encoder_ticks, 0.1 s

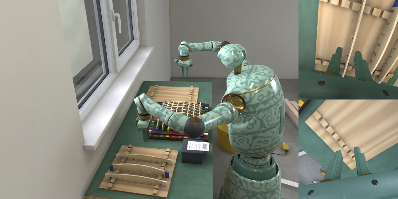R joints 136 50 -114 84 -108 111 -86, 589 -347 181, 0 0 -100, 98 -18 0, 25. L joints 134 75 -108 95 139 -121 74, 504 466 155, -1 0 -100, -22 98 0, 25. Torso joints 165. Base. Camera -97 1543 1001, 42 -79 -45, -90 -44 -6
3596,2622,753,3000,819,3311,1071,25,3576,2899,820,3132,3635,669,2890,25,165,0,0,2048

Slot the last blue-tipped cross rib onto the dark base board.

3596,2622,753,3000,819,3311,1071,25,3559,2923,837,3043,3615,647,2794,25,165,0,0,2048
